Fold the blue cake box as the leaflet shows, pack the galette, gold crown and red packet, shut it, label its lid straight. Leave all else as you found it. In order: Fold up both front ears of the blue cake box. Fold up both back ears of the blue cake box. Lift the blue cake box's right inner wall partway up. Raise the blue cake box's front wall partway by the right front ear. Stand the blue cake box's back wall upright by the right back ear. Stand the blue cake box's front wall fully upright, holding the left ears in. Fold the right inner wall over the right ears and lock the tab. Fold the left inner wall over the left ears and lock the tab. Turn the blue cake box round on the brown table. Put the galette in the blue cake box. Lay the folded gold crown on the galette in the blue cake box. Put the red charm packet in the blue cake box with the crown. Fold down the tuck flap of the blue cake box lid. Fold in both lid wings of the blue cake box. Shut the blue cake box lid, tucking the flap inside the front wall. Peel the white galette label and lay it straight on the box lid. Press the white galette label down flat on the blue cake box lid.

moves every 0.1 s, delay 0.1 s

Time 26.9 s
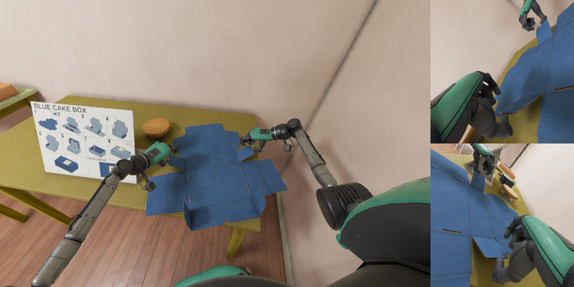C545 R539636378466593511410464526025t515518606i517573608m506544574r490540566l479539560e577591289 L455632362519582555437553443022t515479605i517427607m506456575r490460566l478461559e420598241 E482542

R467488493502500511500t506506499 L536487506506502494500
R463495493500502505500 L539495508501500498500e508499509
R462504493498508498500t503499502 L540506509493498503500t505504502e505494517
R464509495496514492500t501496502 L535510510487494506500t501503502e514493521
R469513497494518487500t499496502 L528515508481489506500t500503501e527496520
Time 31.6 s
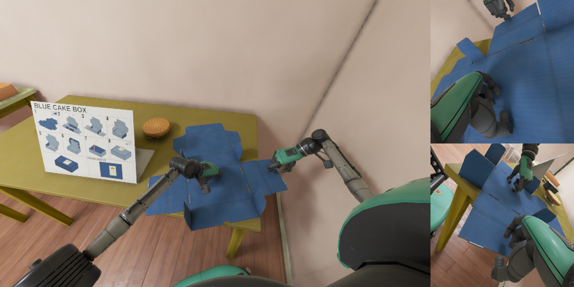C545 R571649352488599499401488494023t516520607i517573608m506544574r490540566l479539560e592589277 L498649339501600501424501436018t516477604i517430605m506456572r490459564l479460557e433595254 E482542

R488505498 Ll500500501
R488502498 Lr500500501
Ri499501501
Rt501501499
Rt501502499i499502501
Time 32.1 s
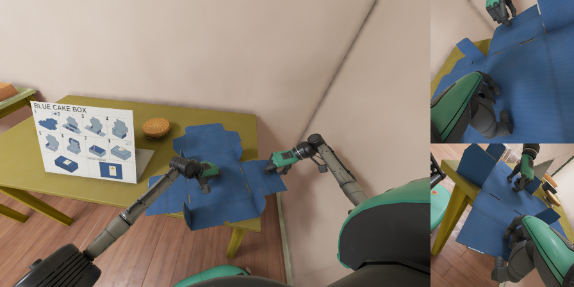C545 R567652351486599499401486494024t516519607i517572607m506544574r490540566l479539560e591591277 L498649339500600501424501435019t516477604i517430605m506456573r490459565l479461559e433595254 E482542

Rt501502498
R496495501500500502500t501503498
R494486500499500506500i499503501
R490480500499500509500t502504498i500501500
R488478499499500510500i500499500
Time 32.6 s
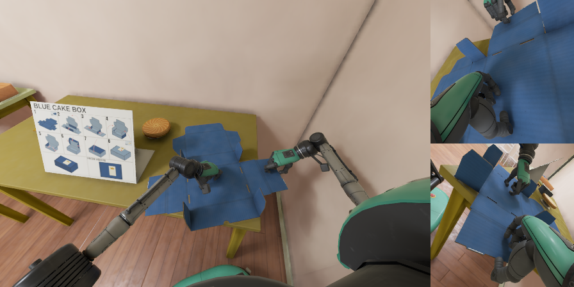C545 R566648351481598499402481494026t516518608i516574608m506544574r490540566l479539560e590591276 L498649339500600501424501436019t515478605i517430605m506456573r490459565l479461559e433595254 E482542

R486479498499500510500
R485480498499500511500t501506497
R484481498499500511500t501507497
R483482498499500511500
R482484497499499509500
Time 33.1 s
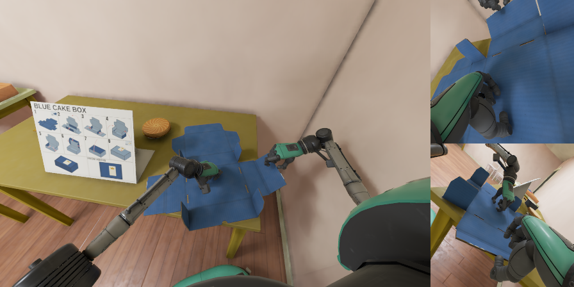C545 R561636350464593499407464495022t518521605i516573608m506544574r490540566l479539560e591591276 L497649339500600501424501436019t515478605i517430605m506456573r490459565l479461559e433595254 E482542

R482485498499500507500
R484483498499500506500t499498502
R485484498499500505500t499497502
R483486498499500504500t499497502
R480489497t499498501
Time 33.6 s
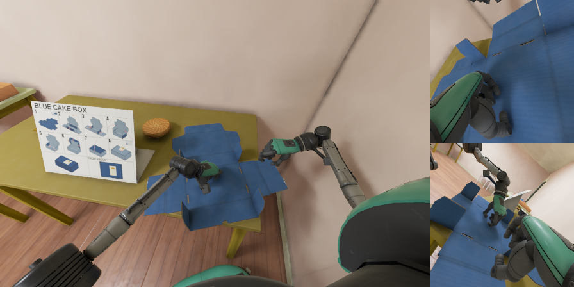C545 R552627348454589498412454495021t517522606i516573608m506544574r490540566l479539560e589594273 L498649339500600501423501436019t515478605i517430605m506456573r490459565l479461559e433595254 E482542

R484493498
R493497500
hold
hold
hold
hold
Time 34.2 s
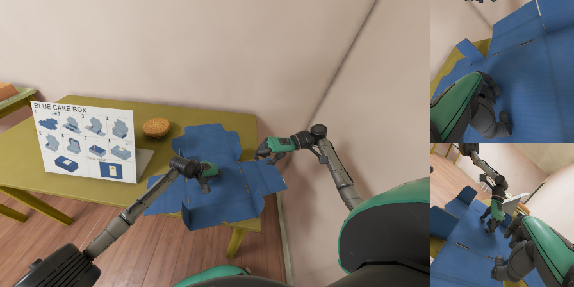C545 R547624347453588497412453495022t516521606i516573608m506544574r490540566l479539560e587596272 L498649339500600501423501436019t515478605i517430605m506456573r490459565l479461559e433595254 E482542

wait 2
R506509502500500498500t501503500i501496500
R512516503500500495500t501505500i501495500
R514518504500500494500i501495500
R514517504501500494500t500503500i500495500
R514518503501500493500i500495500
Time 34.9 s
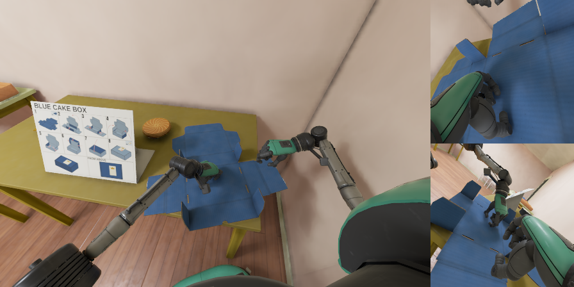C545 R551629348457590497410457495016t517525606i517568608m506544574r490540566l479539560e588595272 L498649339500600501423501436019t515478605i517430605m506456573r490459565l479461559e433595254 E482542

R514518503500500493500t500502500i500495500
R514518504500500494500t501503500i501495500
R514517504500500494500t501503500i501495500
R514518503500500494500t500504500i501495500
R514518503500500494500t500504500i501495500
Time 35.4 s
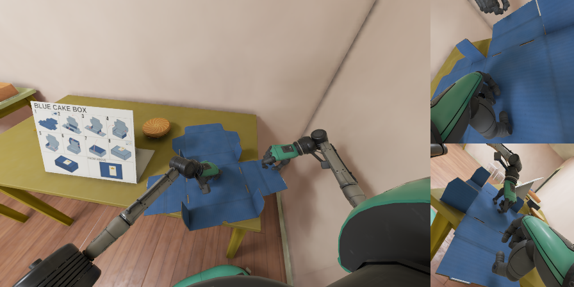C545 R558639349468595498405468494009t518529607i518561608m506543574r490540566l479539560e590593274 L498649339500600501423501436019t515478605i517430605m506456573r490459565l479461559e433595254 E482542

R514518503500500493500t500504500i500495500
R514517504501500493500t500504500i500495500
R514518504501500494500t500503500i500495500
R513517503500500494500t500503500i501496500
R508511502t500503500
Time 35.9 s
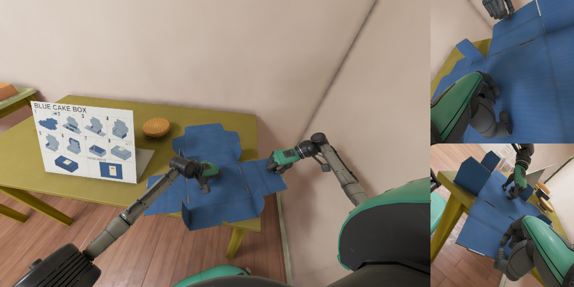C545 R566648350479598499402479494000t518535607i519554608m506543574r490540566l479539560e591591276 L498649339500600501423501436019t515478605i517430605m506456573r490459565l479461559e433595254 E482542

R502503501t500503500i500498499
R492492499500500499500t500503500
R483482498t500504500
R478476497500500499500t500504500
R478475497500500499500t500500499
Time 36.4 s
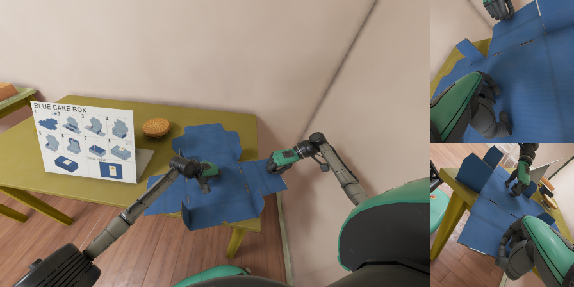C545 R565647350483599499402483494000t518539606i519552608m506543574r490540566l479539560e591592275 L498649339500600501423501436019t515478605i517430605m506456573r490459565l479461559e433595254 E482542

R478476497t500502498i501497498m500500498r500500498l500500499
R479476497500500499500m500500497r500500497l500500497
R479476497m500500497r500500497
R479476497500500498500m500500497r500500497l501500497
R478476497499500497500m500500497r500501498
